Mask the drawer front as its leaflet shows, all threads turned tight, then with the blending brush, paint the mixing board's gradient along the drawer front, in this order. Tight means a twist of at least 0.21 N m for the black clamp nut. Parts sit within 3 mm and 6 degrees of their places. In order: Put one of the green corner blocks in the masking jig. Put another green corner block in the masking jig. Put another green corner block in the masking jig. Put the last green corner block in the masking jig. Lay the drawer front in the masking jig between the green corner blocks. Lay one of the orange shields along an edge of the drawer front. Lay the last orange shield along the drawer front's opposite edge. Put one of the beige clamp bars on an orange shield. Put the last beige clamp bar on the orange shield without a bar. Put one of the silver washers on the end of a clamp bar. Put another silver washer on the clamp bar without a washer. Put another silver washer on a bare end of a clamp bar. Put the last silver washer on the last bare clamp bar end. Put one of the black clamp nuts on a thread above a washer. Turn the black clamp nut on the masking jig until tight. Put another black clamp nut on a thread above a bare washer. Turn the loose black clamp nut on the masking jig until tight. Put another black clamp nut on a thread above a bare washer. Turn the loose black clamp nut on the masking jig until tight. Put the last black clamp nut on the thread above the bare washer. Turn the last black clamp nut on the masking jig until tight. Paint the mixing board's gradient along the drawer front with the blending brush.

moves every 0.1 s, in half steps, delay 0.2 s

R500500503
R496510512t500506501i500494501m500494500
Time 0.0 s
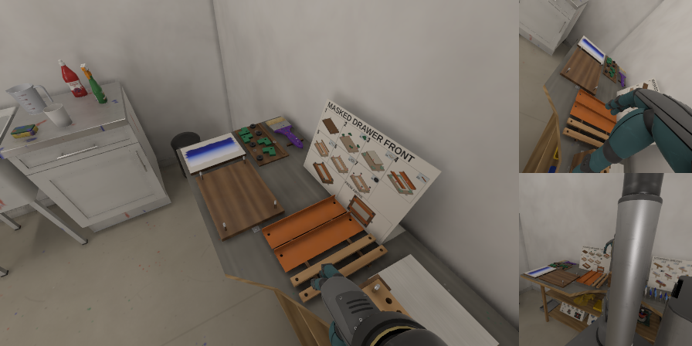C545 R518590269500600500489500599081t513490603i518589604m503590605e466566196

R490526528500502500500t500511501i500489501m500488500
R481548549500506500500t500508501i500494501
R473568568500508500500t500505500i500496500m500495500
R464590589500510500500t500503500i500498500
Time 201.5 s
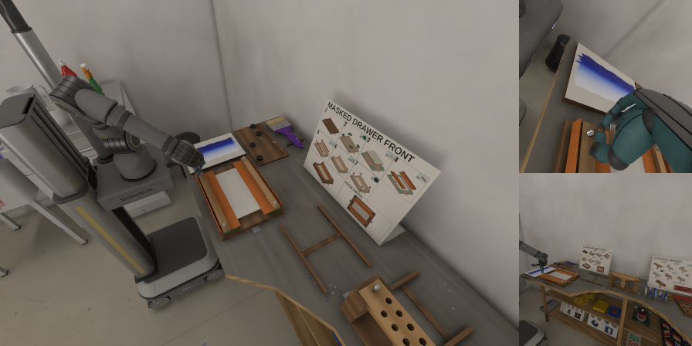C545 R435663415500600501506499600004t515527591i516549591m505537553e373572400

R502508501
R502508501
R502508501
R502510501
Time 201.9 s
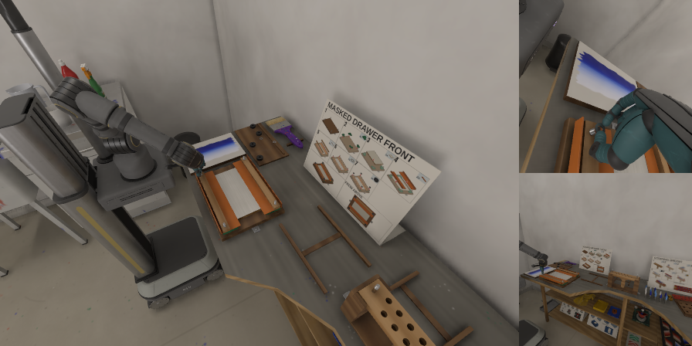C545 R435664415500600501506499600004t515527591i516549591m505537553e373573399

R502510501
R501512498
R501512498
R501510498
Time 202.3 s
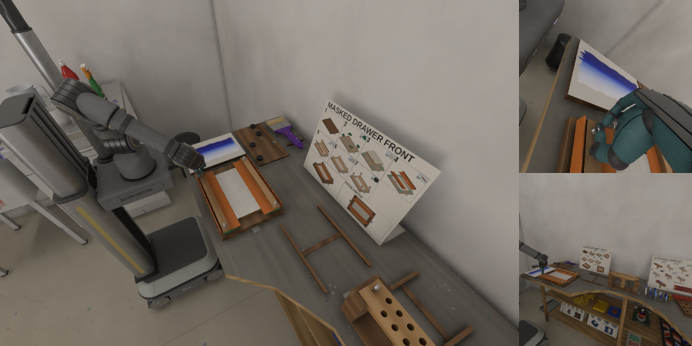C545 R435666416500600501506499600004t515527591i516549591m505537553e374573398

hold
hold
hold
Rt500504498i500496499
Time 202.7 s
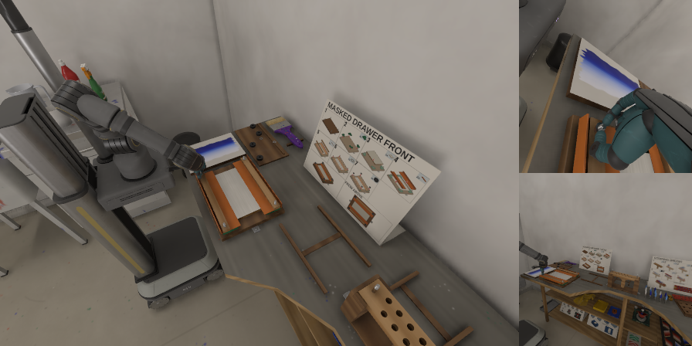C545 R435667415500600501506499600004t515527591i516550591m505537553e374574397

Rt500502499i500498500
Rt500499500i501500500
R502500501i500501499
Rt500497500i500502499
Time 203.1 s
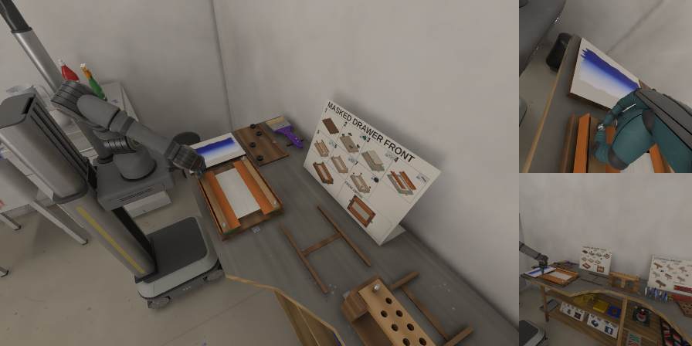C545 R435667415500600501506499600004t515527590i515550592m505537553e374574397

Rt500499500i499503500
Rm500499504
Rm500499506
Rm500499506
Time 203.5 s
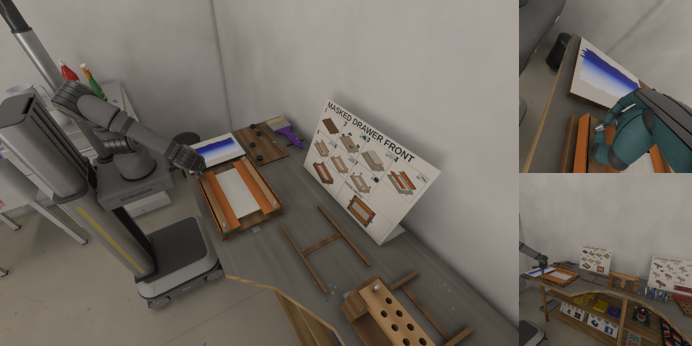C545 R435667415500600501506499600007t515525590i515552591m505537553e374574397

Rm500500505
hold
Rm500500503
hold
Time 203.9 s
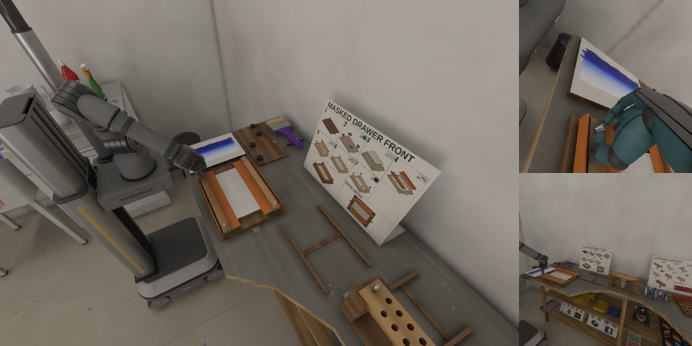C545 R435667415500600501506499600006t515526590i515553592m506536560e374574397

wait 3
R502500501
hold
hold
R502482501t500496500i500504500
R506462505i499504500
R525444517500506500500
R547438534500514500500
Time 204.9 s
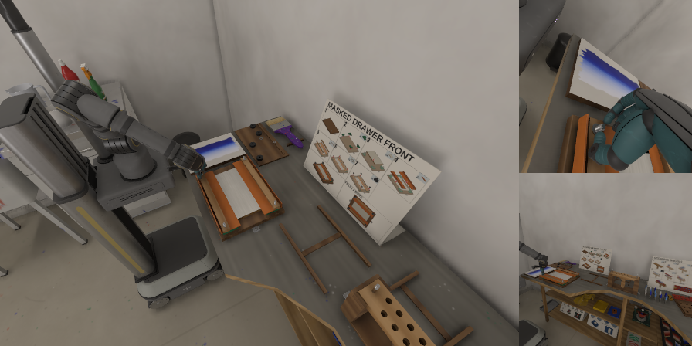C545 R435666416500600501506499600009t515524590i515555592m506536563e374574397

R583452560500524500500i500501500
R614470582503532500500
R635486600503540500500
R649494609503544500500
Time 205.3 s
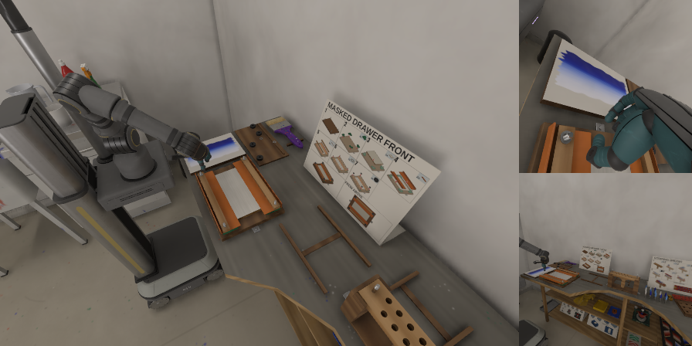C545 R442658421500600501513499599012t515522590i514557592m506536563e374572402

R653498612501546498500
R657500615503546497500
R655500617503548497500
R655500617503548497500
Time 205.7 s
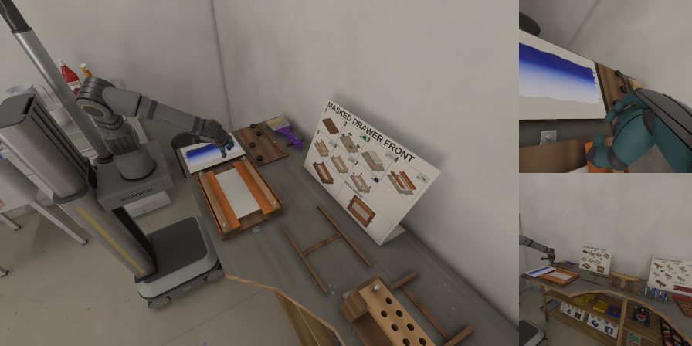C545 R464657436500600502534499594012t515522590i514557592m506536563e386575402

R655500617503548497500
R655500617501546496500
R652504614501546496500
R643510606500542497500
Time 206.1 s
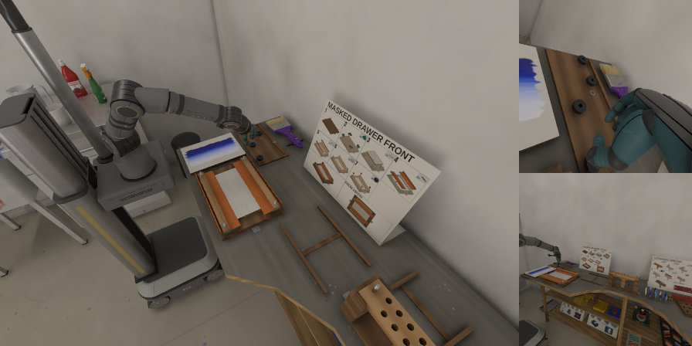C545 R487657454500600503556498583012t515522590i514557592m506536563e402581409

R614532585500534497500
R582556561500526497500
R546566535
R523560516
